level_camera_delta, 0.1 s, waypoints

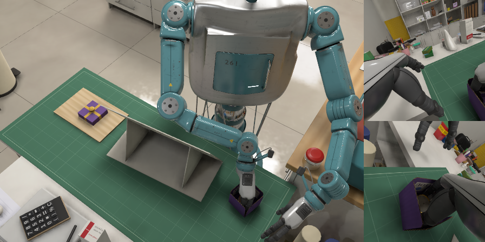R 218 1134 545, 0 100 2, -8 2 -100, 31, tips 15 15 125, 15 78 126, 6 44 74. L 279 1056 422, -49 87 4, 54 27 79, 96, tips 15 12 123, 21 -106 124, 4 -106 125. Base. Camera 1916, 0 78 62, 100 1 0

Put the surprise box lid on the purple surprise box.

R500500500500500500501t500500500i500500500m500500500 L500500500t499499500m500501501 B499500500
